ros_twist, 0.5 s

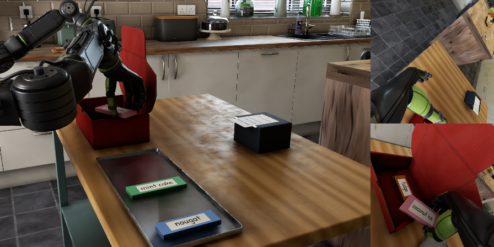R 549 -53 112, 0 1 -100, 85 52 0, 42, tips 15 18 124, 21 75 125, 4 75 125, -13 74 122, -28 71 109. L 666 324 225, 32 -89 -32, -63 -45 63, 96, tips 15 12 123, 21 -106 124, 4 -106 125, -13 -107 122, -28 -104 102. Base. Camera 247 -1030 403, 43 85 -31, 90 -45 1

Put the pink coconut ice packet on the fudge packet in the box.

right_twist: {linear: {x: 0.014, y: 0.140, z: -0.001}, angular: {x: -0.02, y: 0.01, z: -0.71}}
right_gripper: {position: 0.027}
right_thumb: {thumb_x: 0.000, thumb_y: 0.000, thumb_z: 0.000}
right_index: {index_x: 0.000, index_y: 0.000, index_z: 0.000}
right_middle: {middle_x: 0.000, middle_y: 0.000, middle_z: 0.000}
right_ring: {ring_x: 0.000, ring_y: 0.000, ring_z: 0.000}
right_little: {little_x: 0.000, little_y: 0.000, little_z: 0.000}
left_twist: {linear: {x: 0.000, y: 0.001, z: 0.000}, angular: {x: 0.00, y: 0.00, z: 0.00}}
left_gripper: {position: 0.096}
left_thumb: {thumb_x: 0.000, thumb_y: 0.000, thumb_z: 0.000}
left_index: {index_x: 0.000, index_y: 0.000, index_z: 0.000}
left_middle: {middle_x: 0.000, middle_y: 0.000, middle_z: 0.000}
left_ring: {ring_x: 0.000, ring_y: 0.000, ring_z: 0.000}
left_little: {little_x: 0.000, little_y: 0.000, little_z: 0.000}
cmd_vel: {linear: {x: 0.000, y: 0.000}, angular: {z: 0.000}}
